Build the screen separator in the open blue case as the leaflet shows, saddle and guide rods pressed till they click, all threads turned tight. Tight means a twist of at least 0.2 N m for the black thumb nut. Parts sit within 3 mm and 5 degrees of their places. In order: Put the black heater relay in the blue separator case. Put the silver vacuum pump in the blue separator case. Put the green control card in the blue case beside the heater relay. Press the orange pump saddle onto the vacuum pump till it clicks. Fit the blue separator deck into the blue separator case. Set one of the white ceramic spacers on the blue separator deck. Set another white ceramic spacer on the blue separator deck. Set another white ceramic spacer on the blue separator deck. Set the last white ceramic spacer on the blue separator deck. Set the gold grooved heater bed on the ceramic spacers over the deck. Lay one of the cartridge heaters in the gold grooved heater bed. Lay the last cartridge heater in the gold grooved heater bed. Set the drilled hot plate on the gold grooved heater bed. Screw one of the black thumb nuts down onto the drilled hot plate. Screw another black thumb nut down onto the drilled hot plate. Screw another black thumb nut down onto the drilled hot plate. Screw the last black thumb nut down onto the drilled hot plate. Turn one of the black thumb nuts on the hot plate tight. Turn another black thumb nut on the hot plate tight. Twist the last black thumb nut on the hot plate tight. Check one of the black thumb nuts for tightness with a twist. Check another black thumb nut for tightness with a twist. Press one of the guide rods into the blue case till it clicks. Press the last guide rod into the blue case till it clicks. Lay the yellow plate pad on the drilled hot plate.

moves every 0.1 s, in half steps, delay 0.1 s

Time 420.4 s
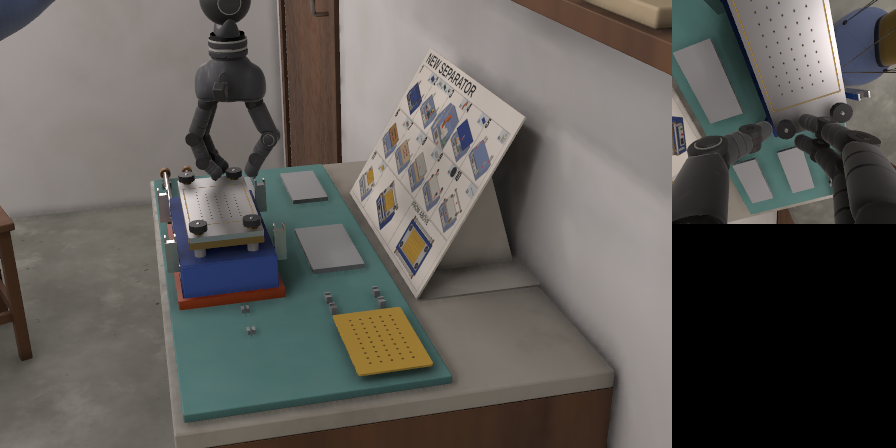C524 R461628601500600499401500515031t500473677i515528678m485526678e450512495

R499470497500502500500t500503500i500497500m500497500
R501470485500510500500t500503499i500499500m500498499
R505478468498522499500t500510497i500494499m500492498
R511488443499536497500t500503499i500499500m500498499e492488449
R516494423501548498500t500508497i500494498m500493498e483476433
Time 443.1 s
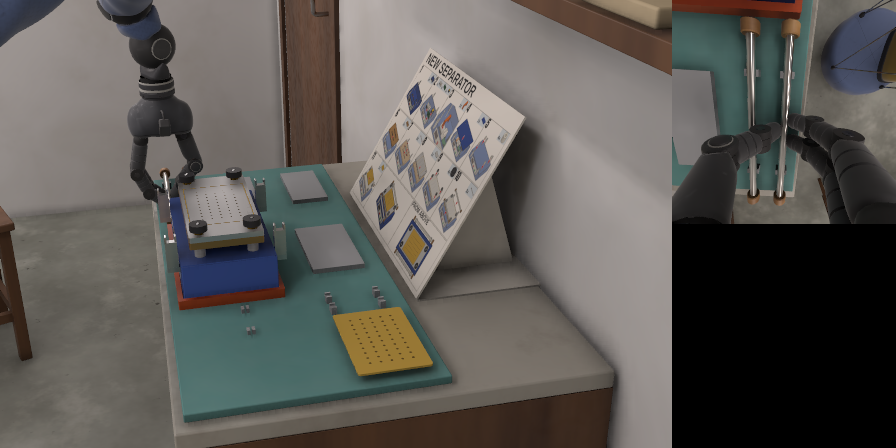C524 R426653636501600500402501478005t500486676i515513678m485513678e443518538

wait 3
R497480501
R497460501
R500438500e482464485
R501422498
R504402493499500502500
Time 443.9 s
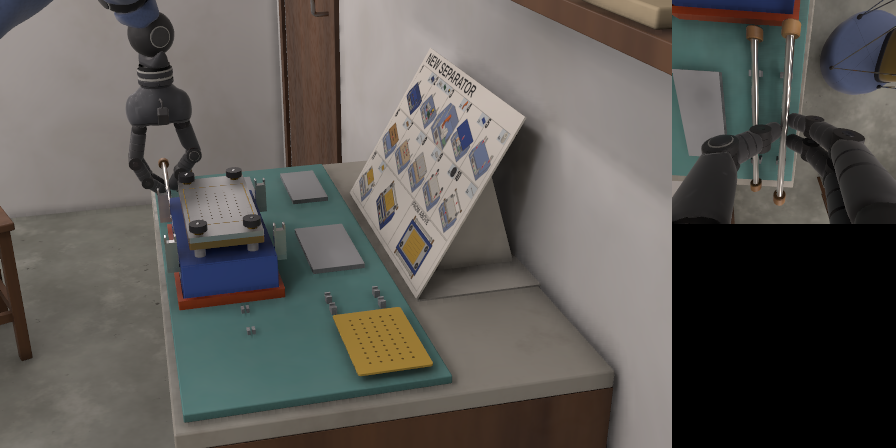C524 R425646636501600500402501478005t500486676i515513678m485513678e441514537

R514394484499500504500
R534404463497498509500e490456444
R551422445495500513500e501468430
R567450428496500518500e515488425
R575474418495500520500e524504426
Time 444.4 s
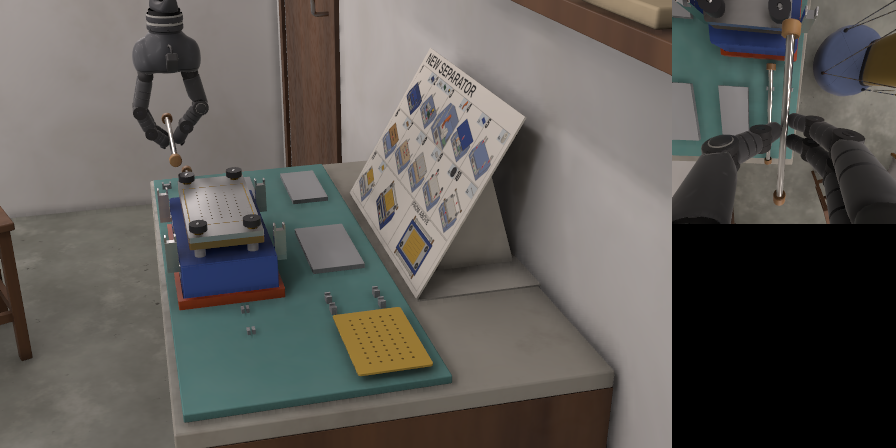C524 R432622629495600498403495478005t500486676i515513678m485513678e437502523

R579492413495500521500e527512435
R579500413493500521500
R577504417493500521500
R575506418493500519500
R572512419494498517500
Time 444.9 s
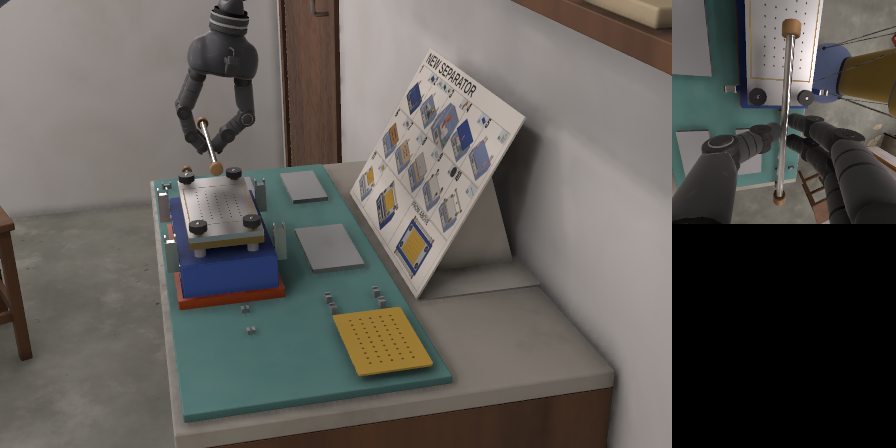C524 R452620606476597494406475478005t500486676i515513678m485513678e443504505

R569516422494498517500e508510490
R568520426494500517500e506510502
R564520431495500515500
R554518442495500513500
R538516456497500509500
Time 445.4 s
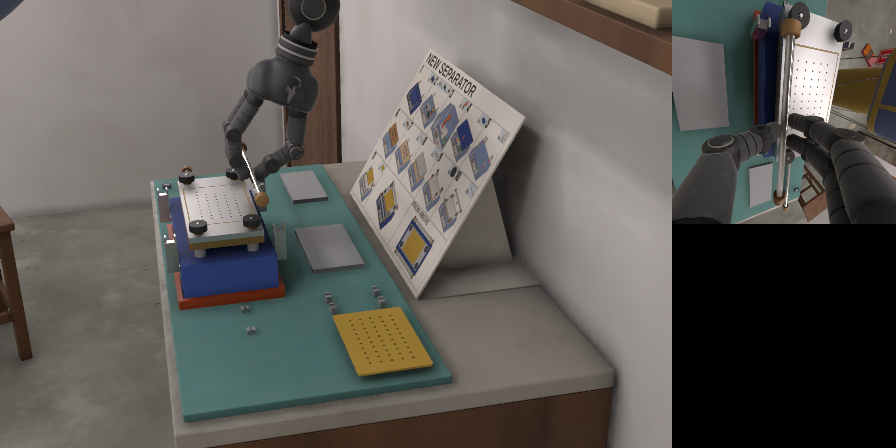C524 R471624585460591491411459479005t500486676i515513677m485513678e446507500

R521516476
R508518490497498501500
R501510498
R497502501
hold
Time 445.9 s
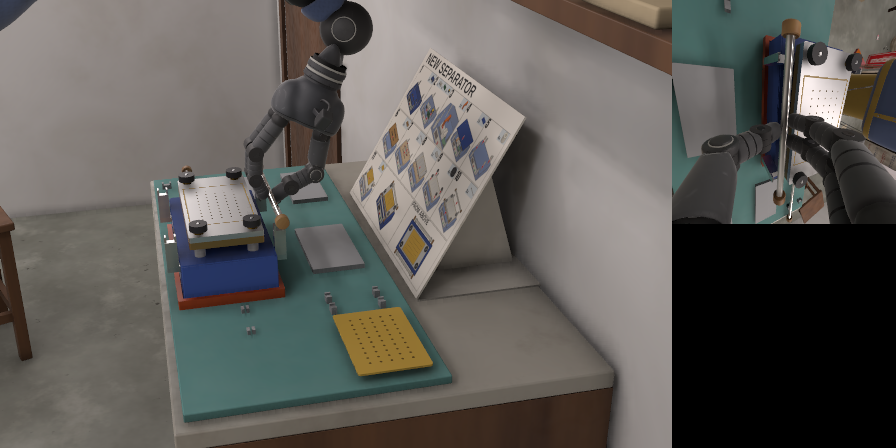C524 R477629578455589489414454479005t500486676i515513677m485513678e447510502

hold
hold
hold
R497498503
R496498505
hold
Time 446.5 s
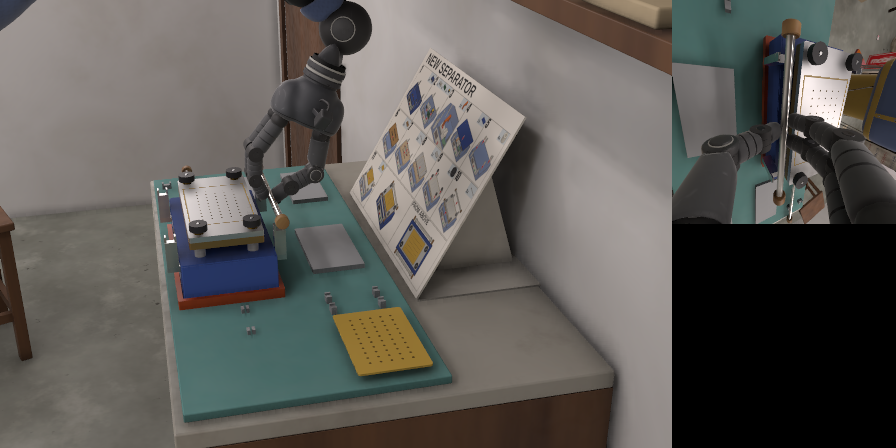C524 R476629579456589489413454479005t500486676i515513677m485513678e447509502

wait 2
Rt500521490i500483493m500483493
R497500501500502500500t500532482i500474487m500474487
R497504501t500534480i500473486m500473486
R498506499m500473486
R497506501
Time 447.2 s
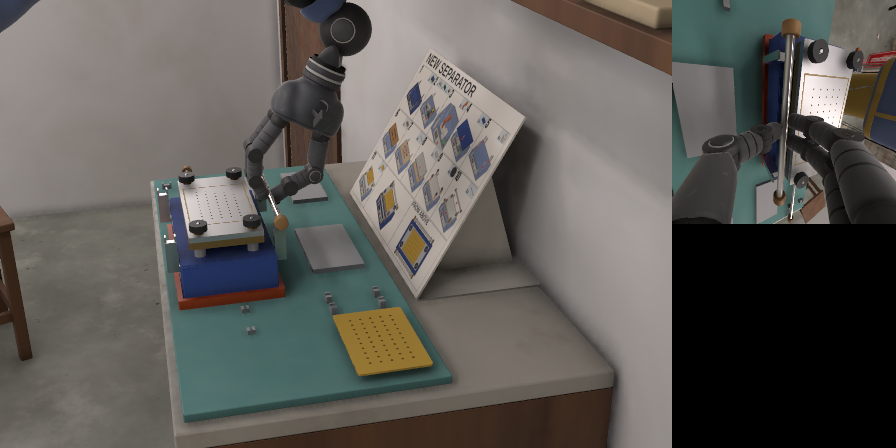C524 R476630579456589489413454480003t500487676i515513677m485512677e448510502

R497506501
R497506501
R497506501
R497506501
hold
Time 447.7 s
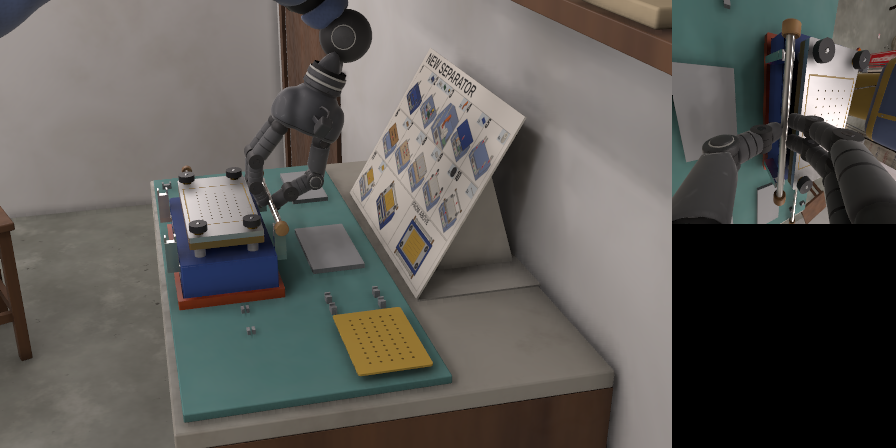C524 R476632579456589489413454480003t500487676i515513677m485513677e449512502

hold
R497496503499500497500
hold
hold
hold
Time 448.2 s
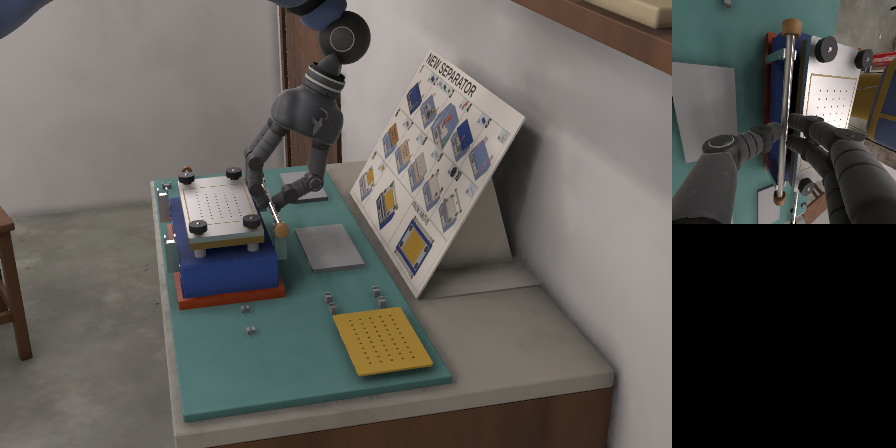C524 R476633579456589489413455480003t500487676i515513677m485513677e449512502

R499502502
R497506501
R497506501
R497504501
R499506502
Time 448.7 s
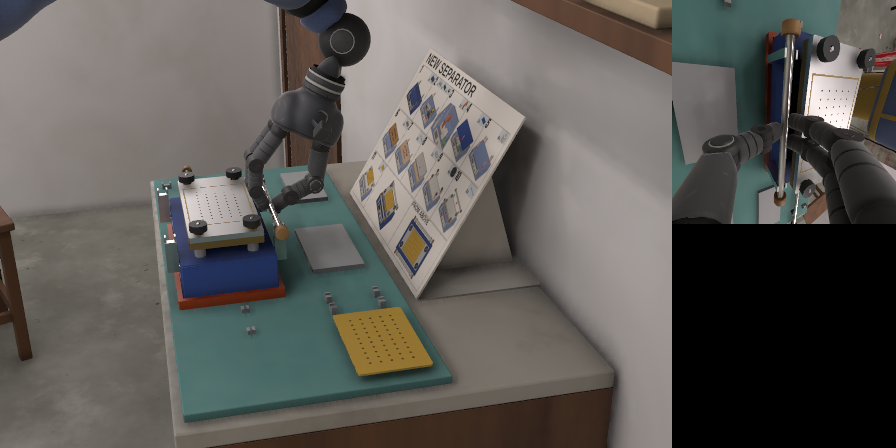C524 R476633579456589489413455480003t500487676i515513677m485513677e449512502

hold
R499504502500500500500t500532482i500472486m500472486
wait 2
R497502503
R497498503
R497496503
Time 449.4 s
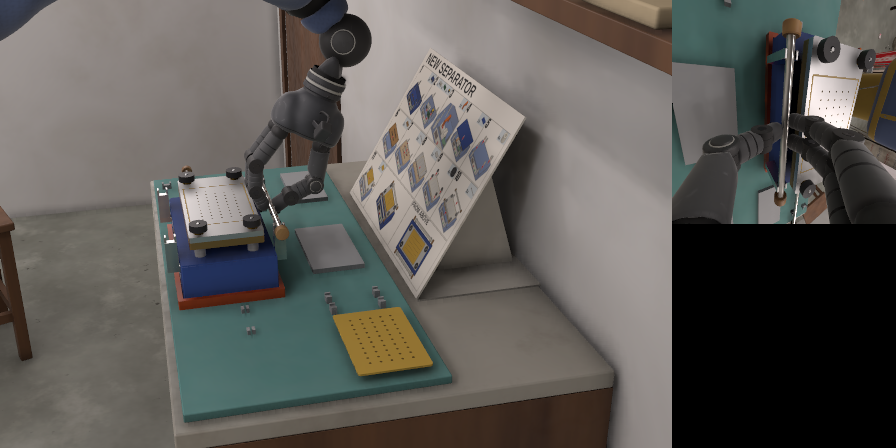C524 R476634579456589489413455480003t500488676i515513677m485513678e450513502

R497494503
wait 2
Rt500517492i500485494m500485494
Rt500501500i500499500m500499500
Rt500499500i500501500m500501500
Rt500498500i500503500m500503500
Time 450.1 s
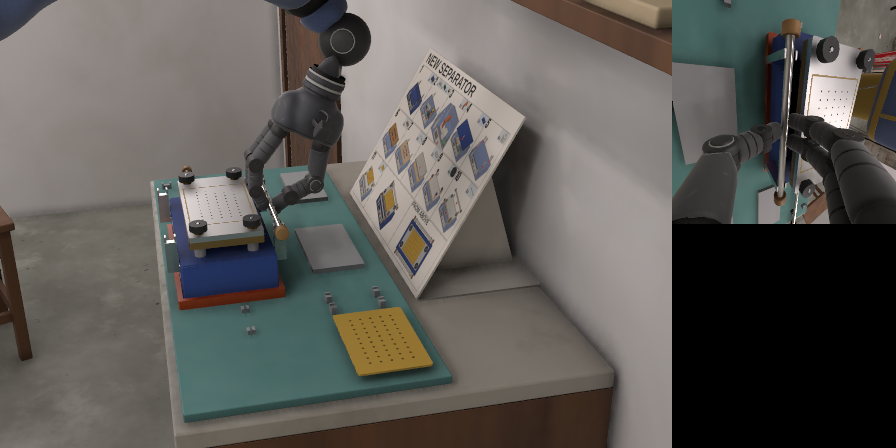C524 R476633579456589489413455480004t500486676i515513678m485513678e449512502

Rt500499499
hold
hold
Ri500499500
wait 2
R506482502
R513464505
R510454514t500499500
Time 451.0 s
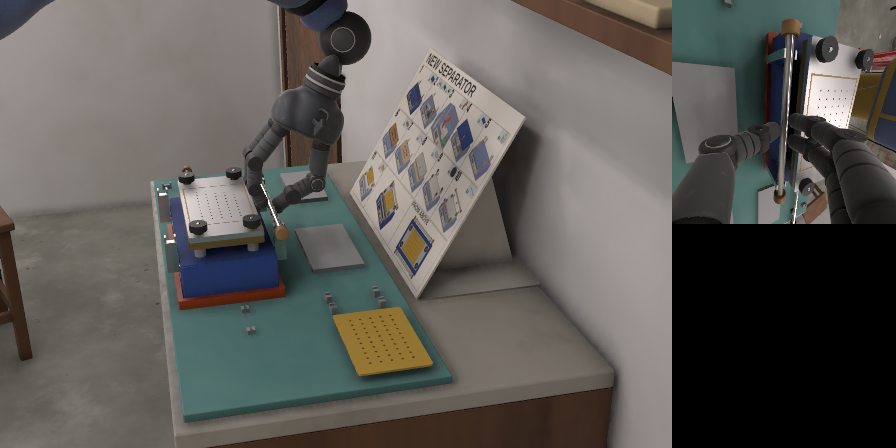C524 R477632579456589489413455480009t500484676i515515678m485516678e449512502

R500458523501500496500t500496500i500503500m500503500
R476468545501500490500i500504500
R453480562503500486500
R434490581504500482500e499498504
R426494591505500480500
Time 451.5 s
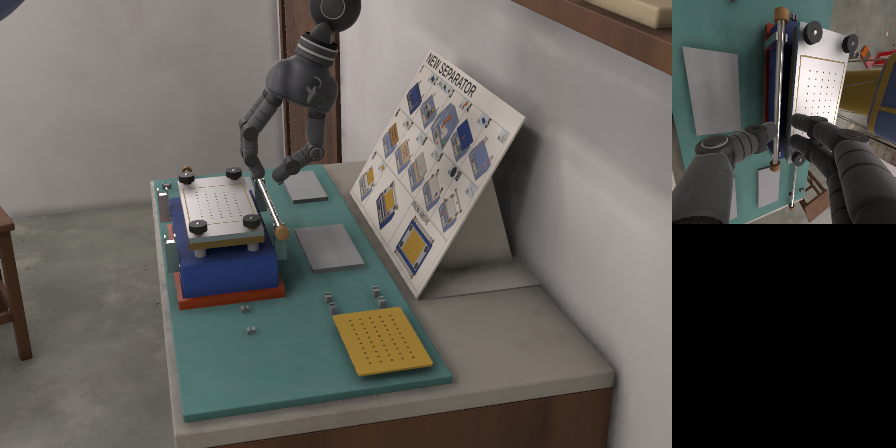C524 R474623588462592490410460480015t500480676i515518678m485518678e445507505

R422500596505500479500
R423510594507500479500
R427522589507500481500
R431530584507500481500e500516549
R431540582507500481500e498516556
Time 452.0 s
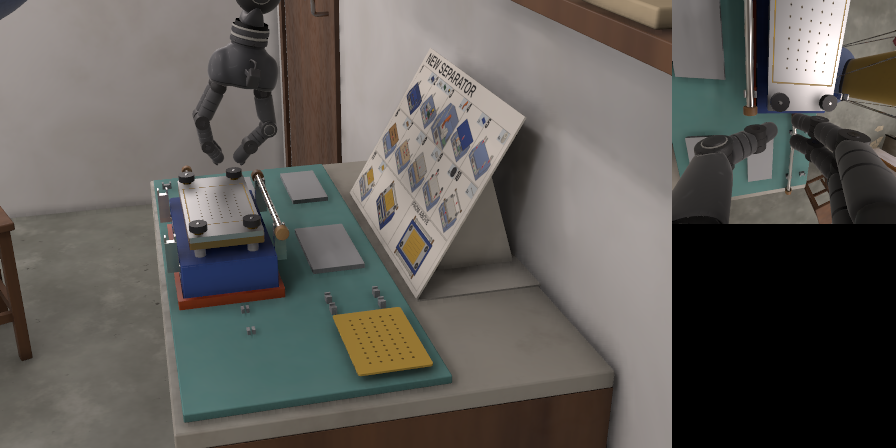C524 R456626611479598494405478478016t500480676i515519678m485519678e445508512

R433548578506500483500
R438554576506500483500
R442554571505500485500
R449548561505500487500
R460542548504500489500
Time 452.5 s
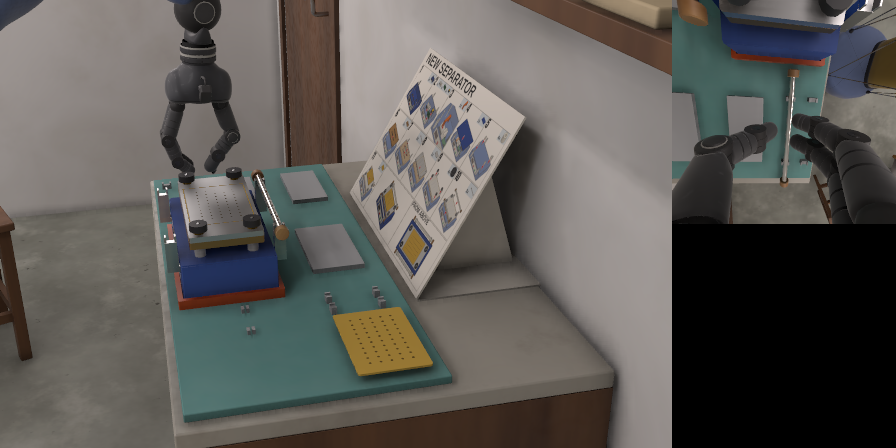C524 R440638632495600498403495477016t500480676i515519678m485519678e443513529

R476534528
R489526509e502514518
R498514499e502506505
Re502504501
hold
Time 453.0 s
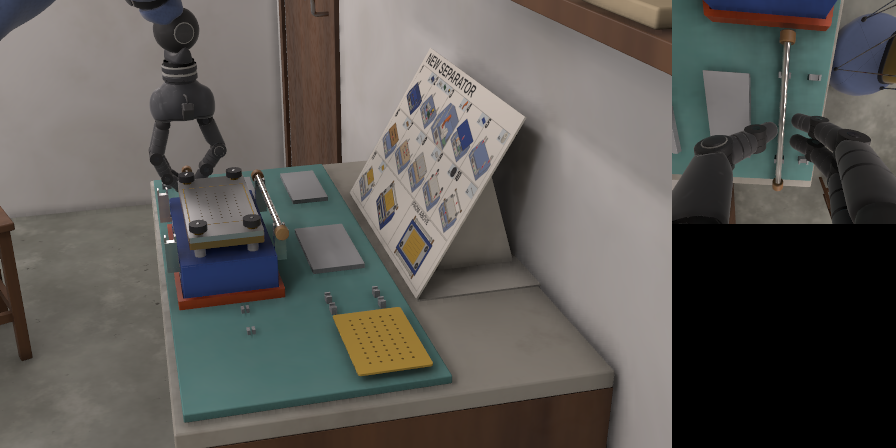C524 R435647638500600499403500477016t500480676i515519678m485519678e442516537

hold
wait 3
R501500498
hold
R498498499
hold
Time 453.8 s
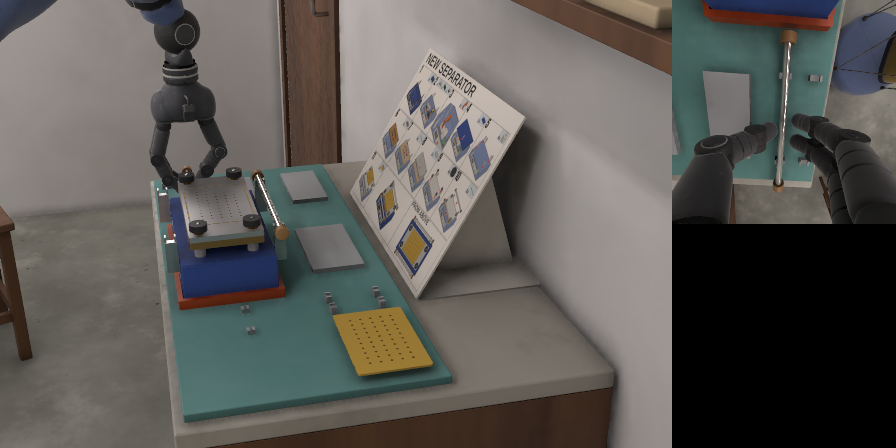C524 R435647638500600500403500477016t500480676i515519678m485519678e443517537

hold
R500510500501500498500
R500522500
R500526500
R497522501
hold
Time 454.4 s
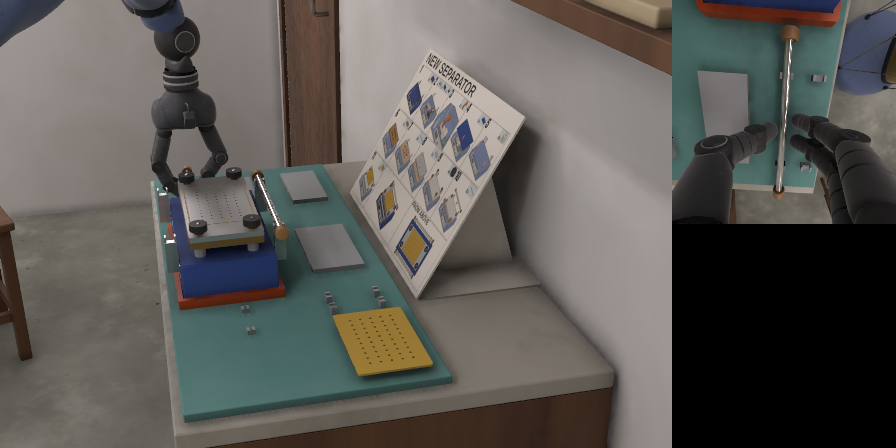C524 R436651638501600500403500477016t500480676i515519678m485519678e444519538

hold
R498498499
Rt500504500i500496500m500495500
hold
Rt500503501i500496500
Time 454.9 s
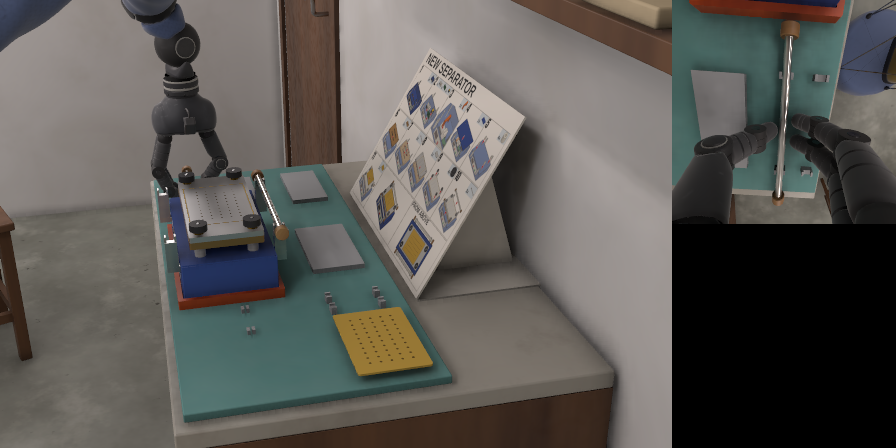C524 R435653638501600500403501477016t500480676i515519678m485519678e444520538

Rt500499501i500495500m500495500
Rm500495500
Rt500498500i500495500m500495500
Rt500501500i500499500m500499500
Rt500507498i500497499m500497499
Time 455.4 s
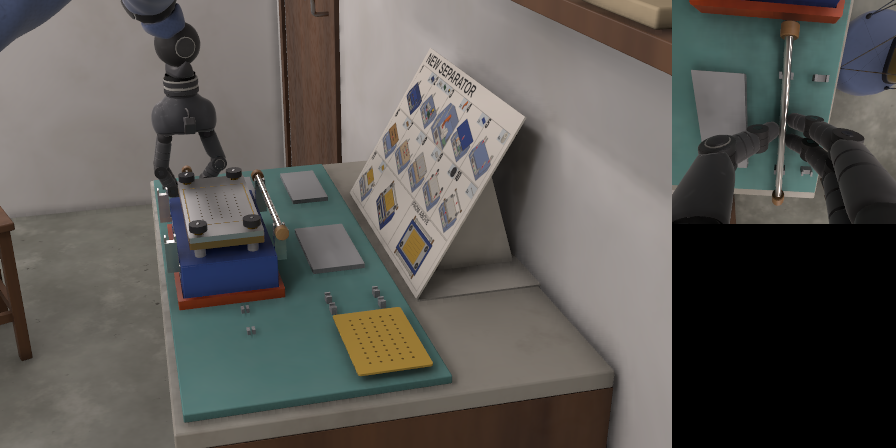C524 R435653638501600500403501477008t500482677i515513678m485512678e444520538

Rt500512495i500495497m500494497
Rt500515494i500491496m500491496
Rm500490496
Ri500490496m500489495
hold
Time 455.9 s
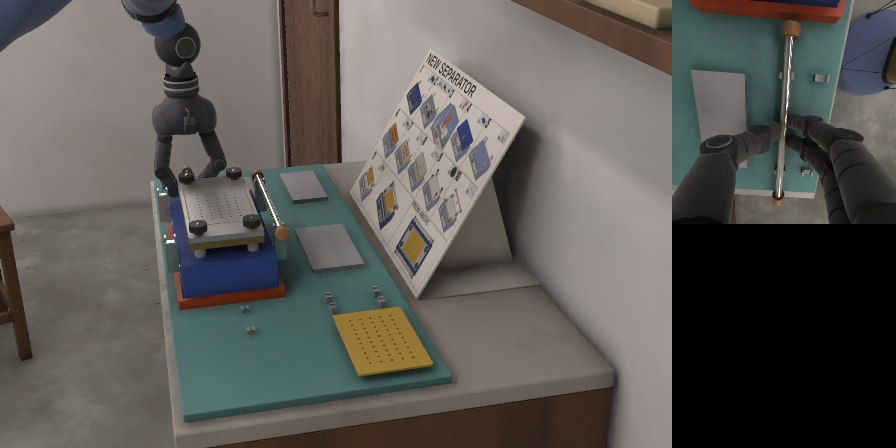C524 R435653638501600500403500477005t500485676i515512678m485512678e444520538

hold
R497480501
R497462501
R498442499
R498428499
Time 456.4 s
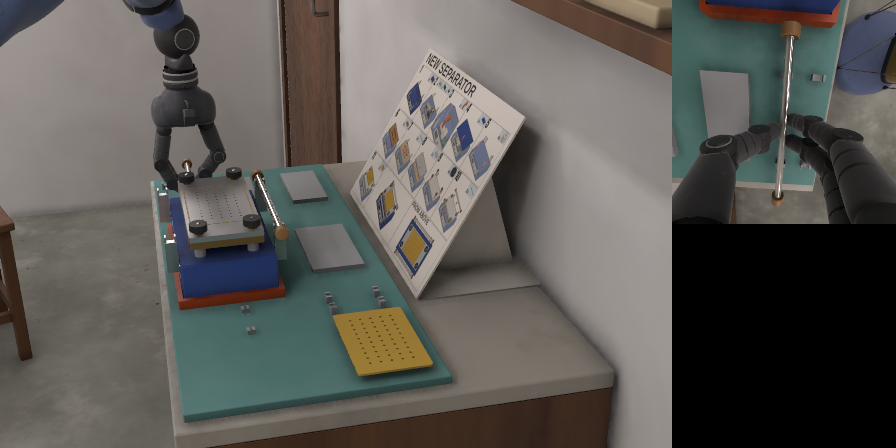C524 R435648638501600500403501477005t500485676i515512678m485512678e443518537

R499410497e472450482
R499400491499500497500
R498412470499500496500
R497432446500500494500
R501460418501500490500
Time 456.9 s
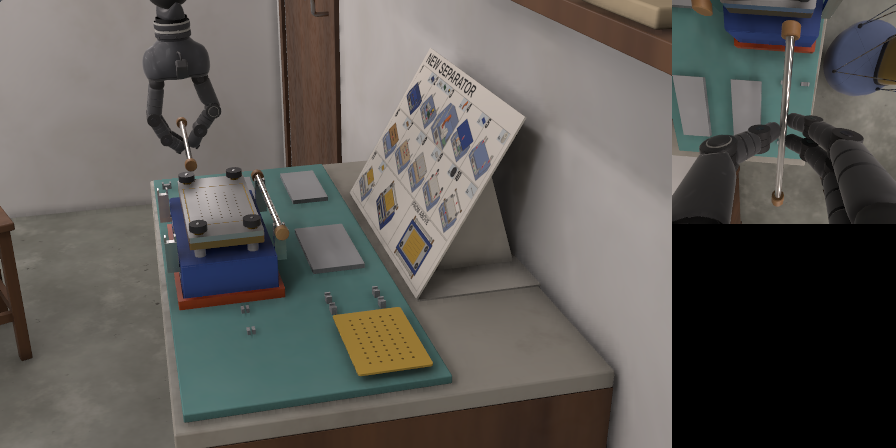C524 R435626634503600500403503477005t500485676i515512678m485512678e437505530

R499482398503500486500e502468408
R498494389503500484500e502472403
R496496389503500484500e499474404
R497500391503500486500e498480406
R497502391501502485500e497484410
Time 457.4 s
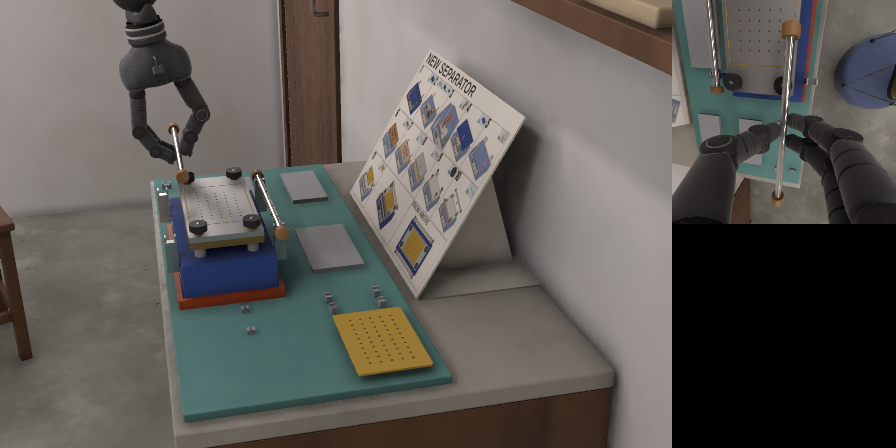C524 R436623607516599504404517478005t500485676i515512678m485512678e436496506

R499504394501502485500e493488415
R497508398501500485500e493490417
R497510406501500485500e494492424
R498510415502500488500e494496430
R497508429501500490500
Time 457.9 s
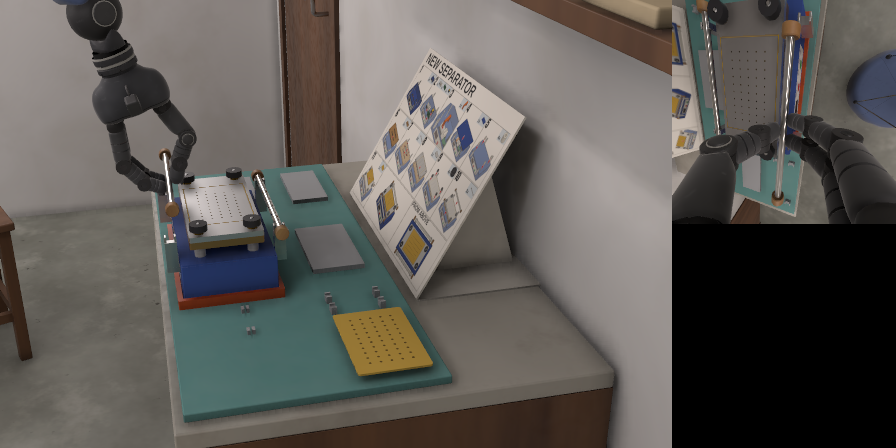C524 R436625579529595506407530479005t500485676i515512678m485512678e434492483

R497508446501500492500
R498512470
R498514489
R498510499
R497502501498500499500
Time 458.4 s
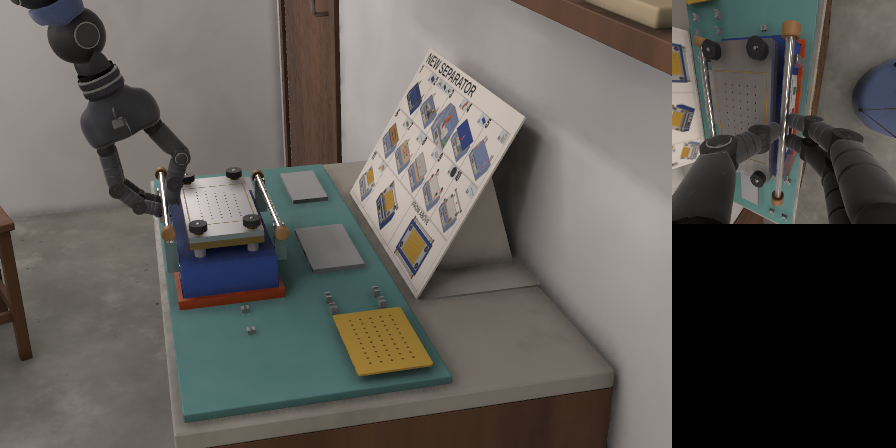C524 R436629569533594507408534479005t500485676i515512678m485512678e434493474

hold
hold
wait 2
R499498504
R496498505
hold
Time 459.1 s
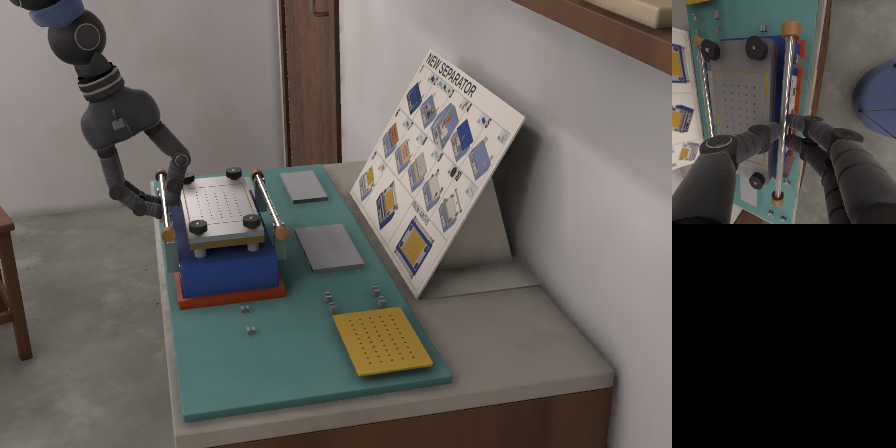C524 R436629569534594507409534479005t500485676i515512678m485512678e435493475

R497496503
hold
hold
R497498501t500521490i500483492m500483492
R498502499498498499500t500531483i500474487m500474487
R500504500t500533481i500473486m500473486
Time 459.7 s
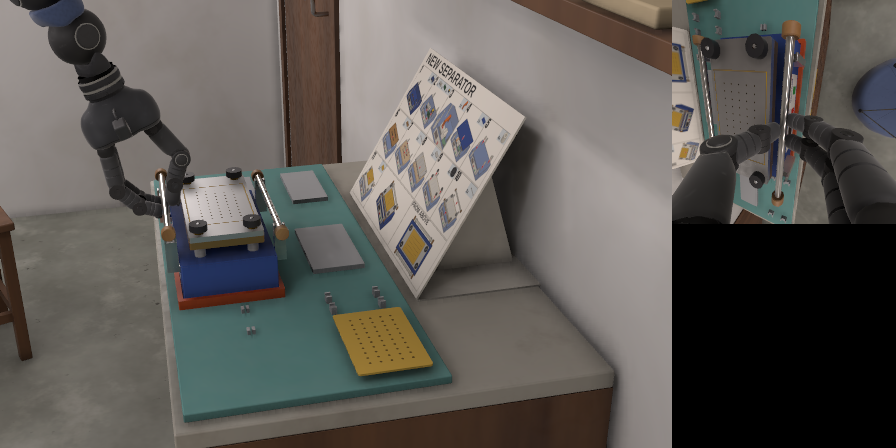C524 R436629569534594507409534479004t500485676i515512678m485511678e435493475

R499504502m500472485
R497504501
R497506501i500473486
R497508501
R497508501
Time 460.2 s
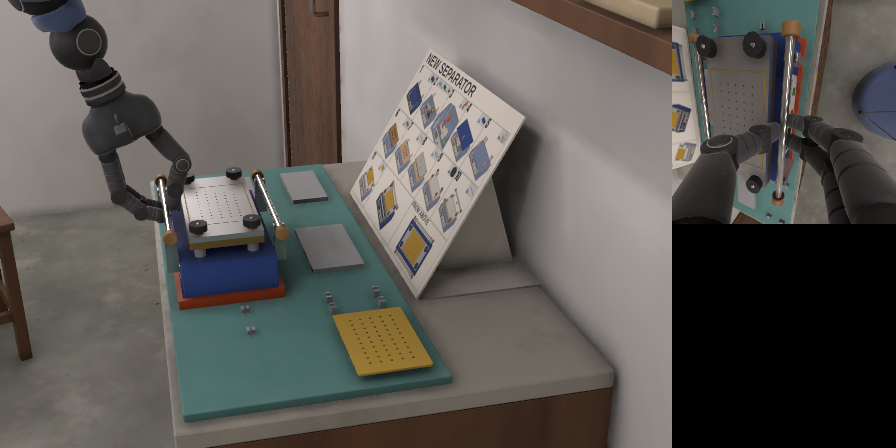C524 R437631569534594506409534478003t500486675i515512677m485511678e436494476

R497504501
hold
hold
R497502501501500498500
R497508501
R497508501
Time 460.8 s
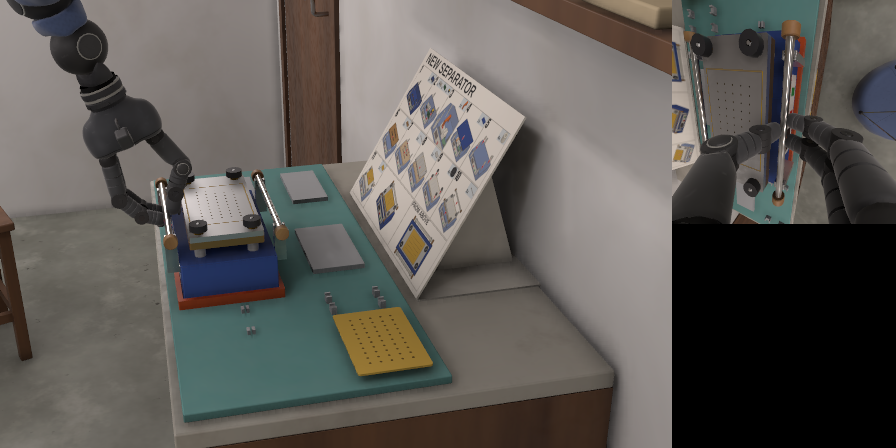C524 R436633569534594507409535478003t500486675i515512677m485511678e437495477

R497504501
hold
R497504503
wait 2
R497502503
R497498503e497498497
R497496503
